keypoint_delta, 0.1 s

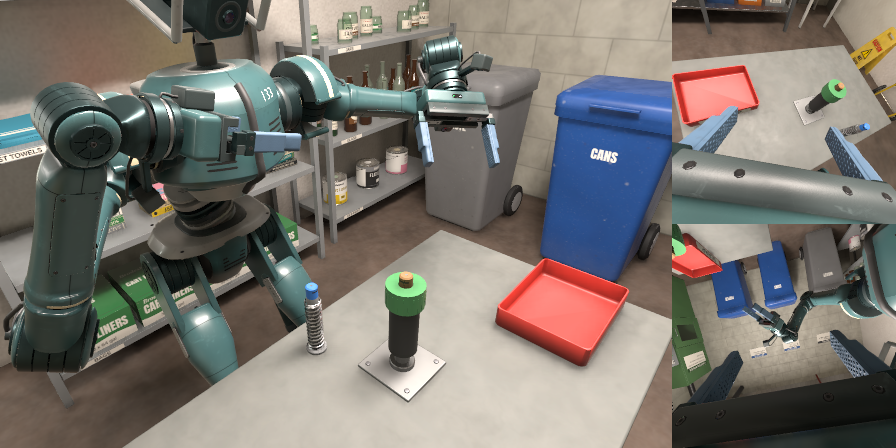R -105 167 531, 65 29 71, -74 -1 68, 110. L 200 273 682, 6 68 -73, -97 -14 -20, 110. Base. Camera 537, -2 50 87, 100 4 0

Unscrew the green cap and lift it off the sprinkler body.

R500500500 L498507485516506497514497511
